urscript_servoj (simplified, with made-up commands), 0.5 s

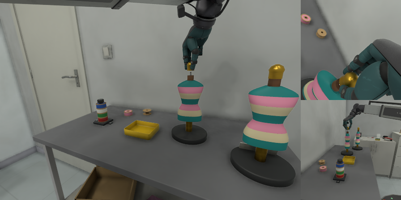R joints 28 98 142 32 -80 -63, 674 -222 1082, -1 -1 -100, 83 55 -1, 18, tips 15 27 122, 23 59 122, 5 61 123, -8 28 64, -17 30 56. Torso joints 699. Base. Camera 140 -317 1094, 87 43 -25, 43 -90 -4
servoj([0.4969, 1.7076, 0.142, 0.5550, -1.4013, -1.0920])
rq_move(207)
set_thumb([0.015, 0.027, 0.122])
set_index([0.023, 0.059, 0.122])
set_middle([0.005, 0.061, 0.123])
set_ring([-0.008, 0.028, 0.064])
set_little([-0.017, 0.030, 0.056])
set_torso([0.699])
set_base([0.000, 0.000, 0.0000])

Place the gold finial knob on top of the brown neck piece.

servoj([0.4942, 1.6870, 0.139, 0.5465, -1.3753, -1.0960])
rq_move(247)
set_thumb([0.016, 0.048, 0.115])
set_index([0.022, 0.052, 0.120])
set_middle([0.006, 0.050, 0.118])
set_ring([-0.008, 0.029, 0.064])
set_little([-0.016, 0.031, 0.058])
